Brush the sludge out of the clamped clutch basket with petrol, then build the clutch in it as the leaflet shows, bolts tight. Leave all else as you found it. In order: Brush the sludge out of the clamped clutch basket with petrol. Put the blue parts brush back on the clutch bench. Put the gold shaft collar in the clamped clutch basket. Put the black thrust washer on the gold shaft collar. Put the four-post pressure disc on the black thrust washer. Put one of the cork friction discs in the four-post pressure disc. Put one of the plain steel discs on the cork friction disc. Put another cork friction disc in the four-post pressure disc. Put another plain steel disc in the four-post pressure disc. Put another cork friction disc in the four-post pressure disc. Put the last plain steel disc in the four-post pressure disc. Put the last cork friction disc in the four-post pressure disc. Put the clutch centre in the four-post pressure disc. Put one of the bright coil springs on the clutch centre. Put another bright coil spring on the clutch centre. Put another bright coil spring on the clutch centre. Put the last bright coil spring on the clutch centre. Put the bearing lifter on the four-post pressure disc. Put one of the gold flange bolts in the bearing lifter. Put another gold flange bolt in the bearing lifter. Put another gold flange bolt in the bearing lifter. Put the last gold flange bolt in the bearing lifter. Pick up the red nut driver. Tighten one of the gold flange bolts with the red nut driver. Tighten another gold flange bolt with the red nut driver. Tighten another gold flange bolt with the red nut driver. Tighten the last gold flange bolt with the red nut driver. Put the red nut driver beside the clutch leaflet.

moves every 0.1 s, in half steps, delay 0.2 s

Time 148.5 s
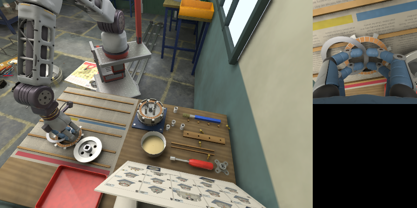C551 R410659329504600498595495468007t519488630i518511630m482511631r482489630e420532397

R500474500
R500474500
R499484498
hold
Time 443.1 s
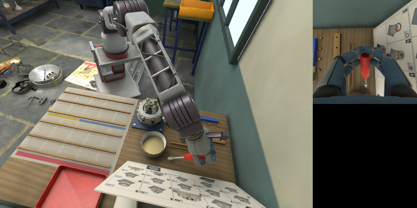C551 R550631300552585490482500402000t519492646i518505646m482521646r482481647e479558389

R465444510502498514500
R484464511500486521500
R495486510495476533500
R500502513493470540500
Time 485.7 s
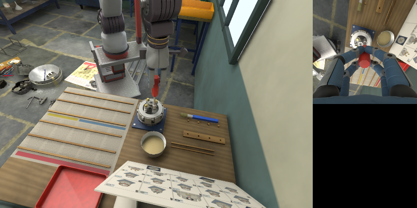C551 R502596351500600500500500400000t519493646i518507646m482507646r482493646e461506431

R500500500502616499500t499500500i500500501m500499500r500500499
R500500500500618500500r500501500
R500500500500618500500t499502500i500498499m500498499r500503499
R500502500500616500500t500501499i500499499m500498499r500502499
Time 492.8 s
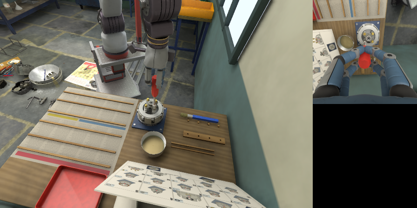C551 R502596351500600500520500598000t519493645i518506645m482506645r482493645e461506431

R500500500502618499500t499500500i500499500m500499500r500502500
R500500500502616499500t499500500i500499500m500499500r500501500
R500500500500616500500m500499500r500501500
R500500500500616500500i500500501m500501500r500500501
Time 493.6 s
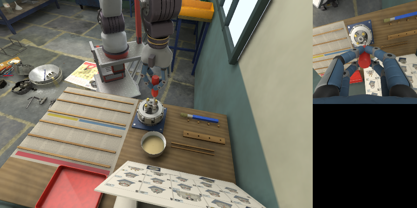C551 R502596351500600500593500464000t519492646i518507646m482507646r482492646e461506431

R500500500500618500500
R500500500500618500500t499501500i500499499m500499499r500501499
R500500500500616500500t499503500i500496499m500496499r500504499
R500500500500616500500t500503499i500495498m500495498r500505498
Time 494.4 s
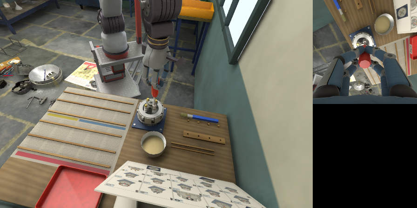C551 R502596351500600500439500421000t519492646i518507646m482507646r482493646e461506431

R500500500502616499500m500499500
R500500500502618499500i500500499m500500499r500500499
R500500500500618500500m500501500
R500500500500616500500t500499500i500501500r500499500
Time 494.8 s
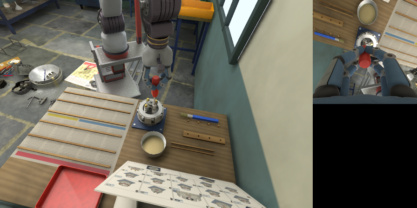C551 R502596351500600500401500485000t519492646i518508646m482508646r482492646e461506431

R500500500502610499500
R500500500502574499500t500501500i500499500m500499500r500501500
Rt500504499i500495499m500495499r500504499
Rt500505499i500494498m500494498r500506498
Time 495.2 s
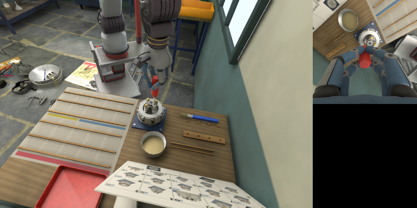C551 R502596351500600500431500573002t519491646i518508646m482508646r482492646e461506431

Rt500503499i500495499m500495499r500504499
Rt499502499i500497499m500498499r500503499
Rt499499499i500500499m500500499r500500499
Rt499495500i500505500m500506500r500495500
Rt500492501i500509501m500509501r500491501
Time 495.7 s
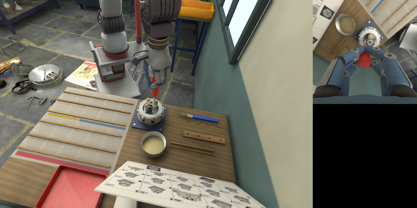C551 R502596351500600500441500581000t519492646i518508646m482507646r482492646e461506431

Rt500492501i500509501m500510501r500491501
Rt500493501r500492501
Rt499495500m500503500r500494500
Rt500499500i500501500r500498500
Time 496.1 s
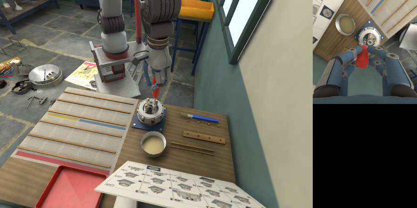C551 R502596351500600500441500580011t519486646i518513646m482513646r482487646e461506431

Rr500501500
hold
Rt500501500
R500500500500484500500
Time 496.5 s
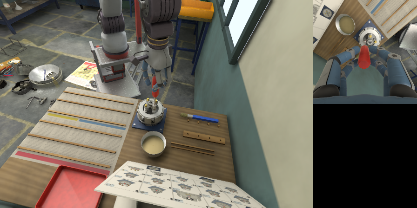C551 R502596351500600500441500580020t518481647i518517647m482517647r482481647e461506431

R500500500498462501500
R500500500498428501500
R500500500500400500500
R500500500500388500500
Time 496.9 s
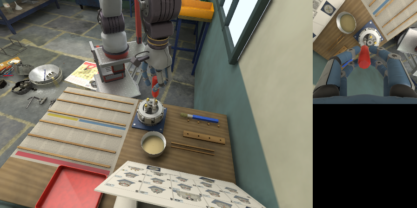C551 R502596351500600500430500572019t519483647i518517647m482517647r482483647e461506431

R498500501500384500500
R498498501498384501500
R500500500498384501500
R501500502500384500500
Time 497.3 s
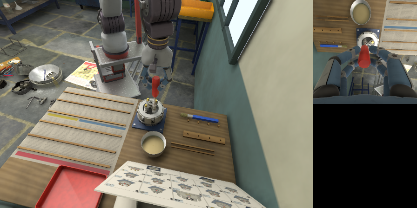C551 R502596351500600500400500500019t519483647i518517647m482517647r482483647e461506431

R500502500500384500500
R500500500500384500500
R500500500500384500500
R500500500498384501500
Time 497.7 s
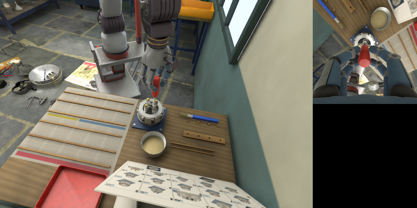C551 R502596351500600500435500424019t519483647i518517647m482517647r482483647e461506431

R500500500498384501500
R500498500500384500500
R500500500500384500500
R500500500500384500500
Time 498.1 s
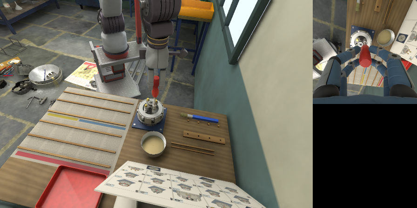C551 R502596351500600500516500401019t519483647i518517647m482517647r482483647e461506431

R500500500500384500500
R500500500500384500500
R500500500498384501500
R500500500498384501500
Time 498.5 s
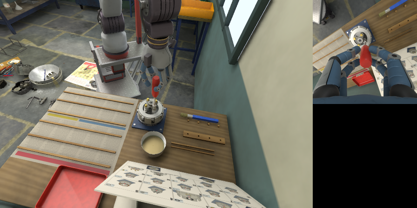C551 R502596351500600500586500448019t519483647i518517647m482517647r482483647e461506431

R500500500500384500500
R500500500502384501500
R502500499504384505500
R504500499511386516500
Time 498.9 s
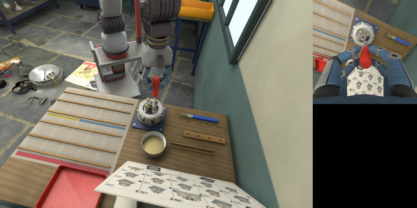C551 R502596351500600500595500532019t519483647i518517647m482517647r482483647e461506431

R504500499517390528500
R504504501513392538500
R505502503507398540500
R505500503503434526500
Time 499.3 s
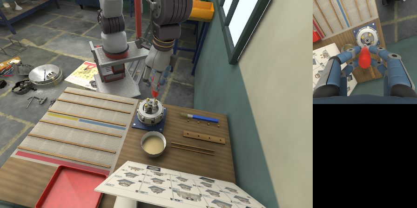C551 R502596351487599505539501592019t519483647i518517647m482517647r482483647e466509427

R502500499501474510500
hold
R500500500
hold
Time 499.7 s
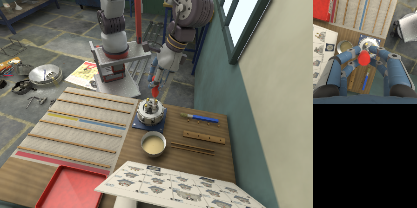C551 R502596351468595497489500599019t519483647i518517647m482517647r482483647e471511428

Rt500503500i500497500m500498500r500503500
Rt500505500i500495500m500495500r500505500
Rt500505500i500495500r500505500
Rt500505500i500495500m500495500r500505500
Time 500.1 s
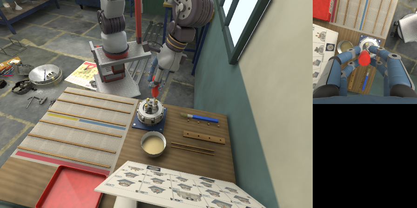C551 R502596351468595497489500599019t519483647i518517647m482517647r482483647e471511428

Rt500505500i500495500m500495500r500506500
Rt500505500i500494500m500495500r500506500
Rt500503498i500496498m500496498r500504498
Rt500515492i500477488m500478488r500522488
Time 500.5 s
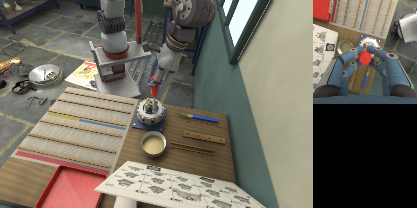C551 R502596351468595497489500599007t519489647i518512647m482512647r482488647e471511428

Rt500526484i500463474m500463475r500537474
Rt500531479i500457466m500456466r500544465
Ri500460468r500544466
Rt498526481m500457467
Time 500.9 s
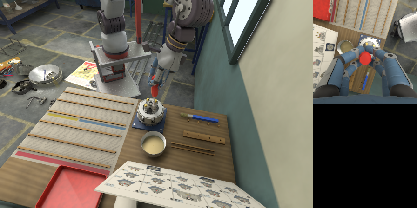C551 R502596351468595497489500599000t519494645i518507646m482511646r482489647e471511428

Rt498525482
hold
Ri500461469
hold
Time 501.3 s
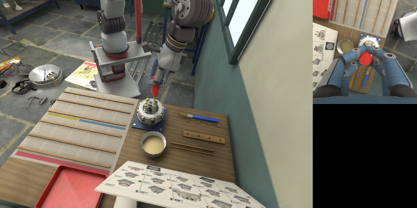C551 R502596351470595497489500599000t520496644i518507645m482510646r482490646e471511428

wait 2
R496500499500504506500
R496500499500514506500
R495500497500532506500
R495500497500562506500
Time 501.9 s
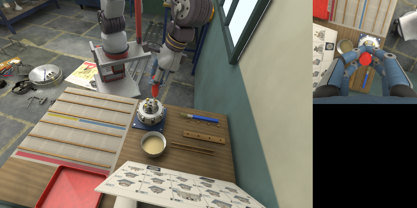C551 R502596351470595498491499600000t520496644i518507645m482510646r482490646e471511428

R493500498500586506500
R493500498502596506500
R493500498504598505500
R493500498504598505500
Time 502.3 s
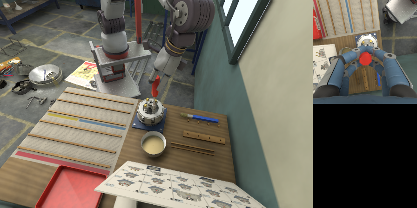C551 R502596351472595510531500595000t520496644i518507645m482510646r482490646e472515423

R492500500504598507500
R492500502506598505500
R492500502507598504500
R492500502507598504500
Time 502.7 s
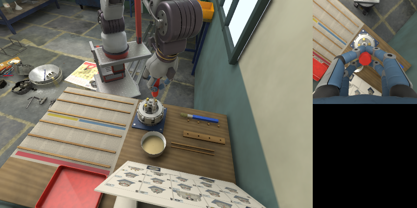C551 R502596351488595527590499543000t520496644i518507645m482510646r482490646e469518416

R495500504507598502500
R495500506506598500500
R495498506506586500500
R500498506506550500500
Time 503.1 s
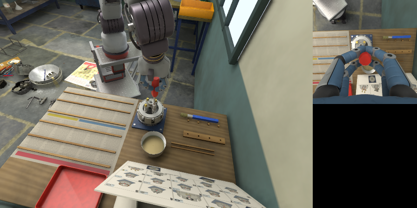C551 R501596350510595529596499473000t520496644i518507645m482510646r482490646e463516417

hold
hold
hold
R501500504506514498500
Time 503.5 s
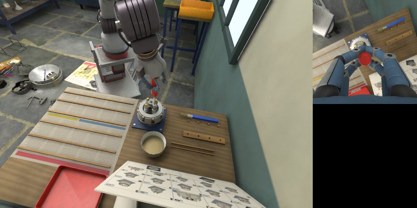C551 R501596351517595525583499445000t520496644i518507645m482510646r482490646e459512420

R501498504506534498500
R500498506505562496500
R500498506505588496500
R500498506505602496500
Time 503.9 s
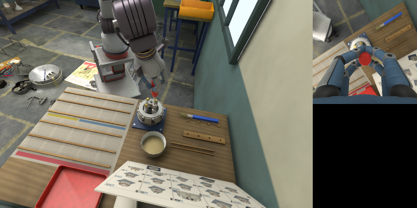C551 R501596350521595521573499431000t520496644i518507645m482509646r482491646e458511421

R502498506505606494500
R504498507504606493500
R506496505502604493500
R506496505500600494500
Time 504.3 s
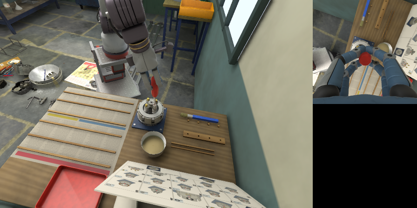C551 R501597351530595501507499400000t520496643i518507645m482509646r482490646e454504431

R507496502500594494500
R506496500498564492500
R506496498496528493500
hold
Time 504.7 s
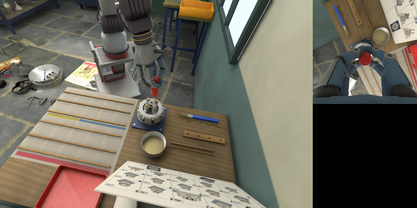C551 R501597352524596482442500419000t520496643i518507645m482509646r482491646e453500441

hold
R506496498496514495500
R506496498496532495500
R506496498496552493500
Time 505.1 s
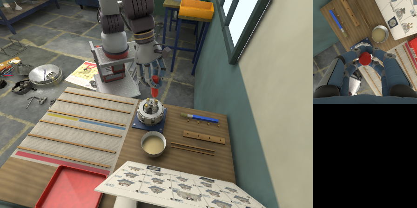C551 R501597352523595481437500423000t520496643i518507645m482509646r482491646e453499443

R506496498494570493500
R508496498494580495500
R508496498494582495500
R507496496493584496500
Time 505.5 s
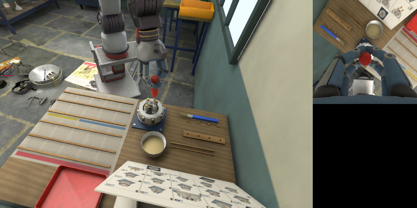C551 R501597352512596473410499456000t520496643i518507645m482509646r482491646e454499445

R507496496493586498500
R507498494493590498500
R504498493491590498500
R502498493492568500500
